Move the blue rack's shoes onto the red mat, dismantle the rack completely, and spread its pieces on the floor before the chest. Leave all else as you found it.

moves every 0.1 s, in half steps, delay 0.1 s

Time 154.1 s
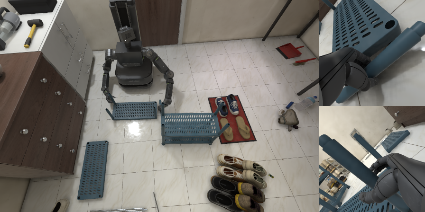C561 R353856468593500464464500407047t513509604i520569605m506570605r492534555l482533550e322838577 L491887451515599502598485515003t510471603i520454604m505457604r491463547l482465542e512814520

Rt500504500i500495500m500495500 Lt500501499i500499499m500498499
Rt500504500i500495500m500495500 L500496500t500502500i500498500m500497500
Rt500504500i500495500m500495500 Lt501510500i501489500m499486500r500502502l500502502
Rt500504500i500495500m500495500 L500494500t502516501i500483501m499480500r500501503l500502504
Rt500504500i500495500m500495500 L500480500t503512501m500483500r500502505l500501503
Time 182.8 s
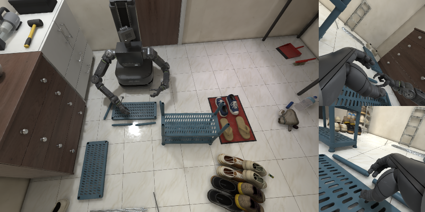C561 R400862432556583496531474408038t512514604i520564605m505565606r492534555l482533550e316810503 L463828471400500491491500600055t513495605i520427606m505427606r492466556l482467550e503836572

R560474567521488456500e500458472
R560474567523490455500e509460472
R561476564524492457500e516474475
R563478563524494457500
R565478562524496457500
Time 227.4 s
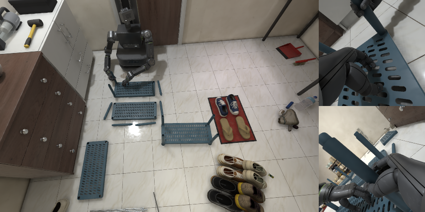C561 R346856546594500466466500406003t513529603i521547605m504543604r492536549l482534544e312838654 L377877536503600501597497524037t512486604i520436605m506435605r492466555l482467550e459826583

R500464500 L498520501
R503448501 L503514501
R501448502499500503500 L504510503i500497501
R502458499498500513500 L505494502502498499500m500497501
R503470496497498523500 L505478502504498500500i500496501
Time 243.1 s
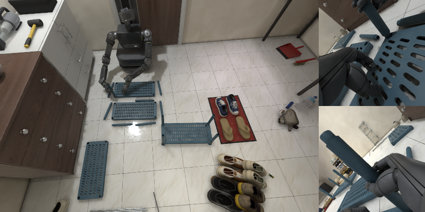C561 R347852499598500478478500402002t511531603i520548604m504544604r492537549l482533545e316834602 L377878508491599487555516582038t511486604i520435606m506435605r491466556l482467550e451821577

R504462495504496519500 L504484500
R503474494503496517500 L502482499t504500501
Rt506531483m501487492l500501499 L502482499t502500501
Lt500501500
Lt499500500
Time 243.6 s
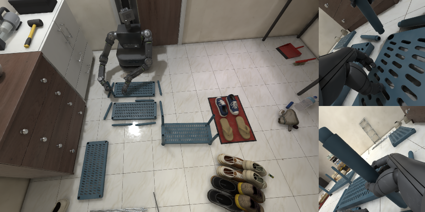C561 R348846498598509480480500402000t512532603i524545603m503544604r492537548l482533544e309830603 L377876508491599486555516582038t514486605i520435606m506435605r491466556l482467550e452821577

hold
Rt507531483i493487494r500499499l500501499
R504498495502498508500t506528485m500489493 L504480500505498504500t499505500i500495500m500495501
R513500486504496523500t506526487i493488495m500490494 L508446498510494510500t499509500i500491500m500492501e526480485
R520502478504494537500t505525488i494488495m500491495r500500499 L521424497518490520500m500492500
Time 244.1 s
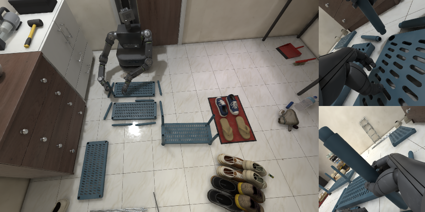C561 R348846498597512481481500402000t513532603i523545603m505543603r492537548l482535543e308829602 L377874508490599488554516583042t513488605i520433606m506433605r491466556l482467550e453820577

R527510474505492545500t504524489i495488495m499492496 L537426497525486527500
R528514473504492548500t503521490i498488495m498494496 L559446499529486532500
R530520472502492549500t503521491i498488495 L578466500529484534500
R533524472502494549500t503520491 L594486504528484537500
R535528473502494549500 L606500509526484538500
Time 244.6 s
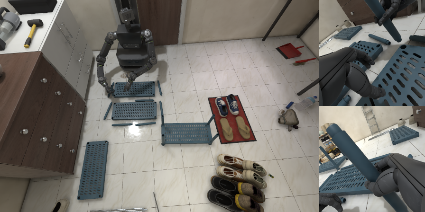C561 R354850492589543487487497401000t514533602i518548604m505543603r492537547l482535542e305822594 L387862509470595503542510590055t512495605i520427606m506427605r491466556l482467550e466817576

R537530477501494550500t502519492 L615508518524484539500
R537532479501494550500 L621510524523484540500
R538534481501494550500i499488495 L622508533521484541500
R539536483500494548500 L620504543519484542500e598502573
R537540484500494548500 L616494552517486543500
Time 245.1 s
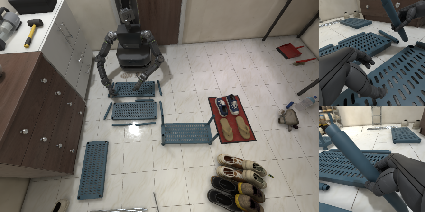C561 R361858488569572492493495400000t513533602i519547604m505543603r492537547l482535542e308814585 L411863514443581513529505596055t512495605i520427606m506427605r491466556l482467550e486820587

R538542486500496548500e542482460 L609482560516486544500
R537544488501496550500 L600468568514486545500
R536546491501496550500 L590456575514486545500
R533548493498498549500 L580444581512486546500
R532550496498498549500 L571430586510488547500
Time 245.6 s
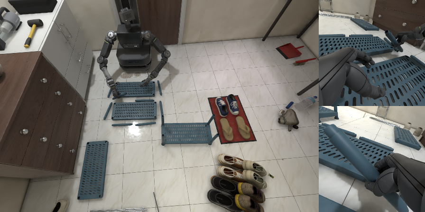C561 R368869485540592494499494400000t513533602i519547603m505543603r492537547l482535542e317811576 L432856527419558513517502599055t512495605i520427606m506427605r491466556l482467550e506819606

R529554498498498549500 L562420589509490548500
R524558498498498549500 L553412590506492547500
R518558499499500544500 L544408590506494547500
R512558500498500533500 L536404590506496547500
R508548502498500522500t502519492m499494497 L532402590506498547500
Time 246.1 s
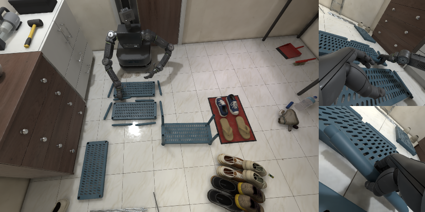C561 R372881484507600493502493400000t513533602i519547603m505543603r492537547l482535542e332813572 L444838546404527508509501600055t512495605i520427606m506427605r491466556l482467550e517815630

R504532503 L529400589506498547500e487510615
R501516502 L523416574504500539500e473522600
L515448547502500524500
L507478521
hold
